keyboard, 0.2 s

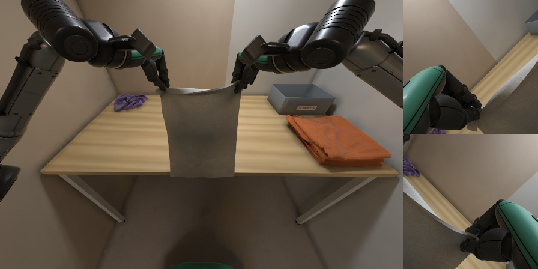R 102 155 379, -13 91 38, -31 -41 86, 0, tips 17 42 126, 22 54 127, 2 48 124, -13 47 121, -28 49 109. L -109 149 385, 14 91 38, -32 41 -86, 0, tips 13 -39 125, 22 -51 126, 3 -51 128, -13 -47 122, -28 -49 109. Base. Head 0 34. Camera 505, 0 66 75, 100 0 0

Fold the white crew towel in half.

R> d1 f5 w19 i1 L> f6 w19 i1
